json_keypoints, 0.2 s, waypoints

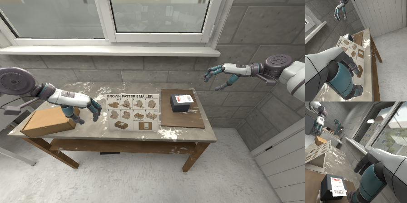R 728 -392 1014, 24 44 -86, 42 75 50, 63, tips 22 16 153, 30 99 154, 6 100 154. L 553 272 966, -1 0 -100, -34 94 0, 36, tips 22 -30 153, 30 -85 155, 6 -87 154. Base. Head -4 43. Camera 229 -6 1361, 73 -5 -68, -7 -100 0
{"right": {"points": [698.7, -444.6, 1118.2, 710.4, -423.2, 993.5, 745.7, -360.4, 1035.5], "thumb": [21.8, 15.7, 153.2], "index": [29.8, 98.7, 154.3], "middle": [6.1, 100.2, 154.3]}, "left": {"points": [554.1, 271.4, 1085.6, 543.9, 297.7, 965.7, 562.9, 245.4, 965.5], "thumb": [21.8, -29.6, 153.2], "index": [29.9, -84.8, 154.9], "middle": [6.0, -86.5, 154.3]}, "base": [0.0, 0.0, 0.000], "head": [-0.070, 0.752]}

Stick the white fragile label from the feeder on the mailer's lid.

{"right": {"points": [694.5, -445.5, 1077.2, 711.5, -415.5, 957.8, 738.6, -367.6, 991.0], "thumb": [21.8, 26.2, 153.2], "index": [29.8, 87.7, 154.3], "middle": [6.1, 89.2, 154.3]}, "left": {"points": [554.1, 271.2, 1085.7, 545.3, 293.7, 965.8, 561.5, 249.2, 965.6], "thumb": [21.8, -33.6, 153.2], "index": [29.9, -78.8, 154.9], "middle": [6.0, -81.6, 154.3]}}
